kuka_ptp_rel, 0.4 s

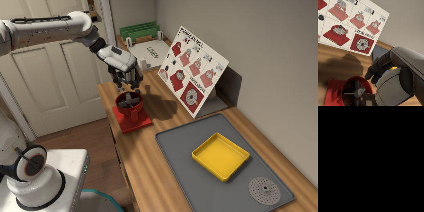R joints -66 -9 116 -59 74 61, 349 372 196, -1 0 -100, 100 -3 -1, 35, tips 22 38 177, 34 95 178, 9 95 178, -14 57 94, -30 56 85. Torso joints 395. Camera 528 -448 786, -4 75 -66, 100 2 -4

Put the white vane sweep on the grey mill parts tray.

PTP_REL {A1 0.36, A2 0.04, A3 0.96, A4 0.39, A5 -0.97, A6 1.01}
GRIP(35.9)
